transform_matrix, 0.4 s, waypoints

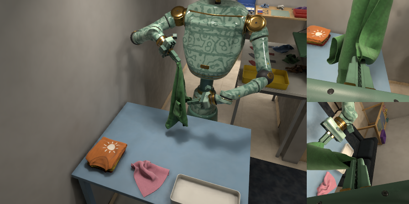R 450 -82 524, 33 80 -50, 20 46 87, 2. L 458 8 278, 11 -92 -37, -99 -10 -6, 3. Base. Camera 1490 289 1072, -72 -36 -60, -44 90 -2
right matrix: -0.922 0.202 0.331 0.450 0.388 0.459 0.799 -0.082 0.010 0.865 -0.502 0.524; gripper: 0.002
left matrix: -0.022 -0.993 0.113 0.458 -0.374 -0.097 -0.922 0.008 0.927 -0.062 -0.370 0.278; gripper: 0.003
base: 0.000 0.000 0.000

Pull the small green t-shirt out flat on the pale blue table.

right matrix: -0.875 0.246 0.416 0.454 0.484 0.437 0.758 -0.085 0.005 0.865 -0.502 0.519; gripper: 0.005
left matrix: -0.080 -0.985 0.150 0.456 -0.487 -0.092 -0.868 0.041 0.870 -0.142 -0.473 0.294; gripper: 0.006
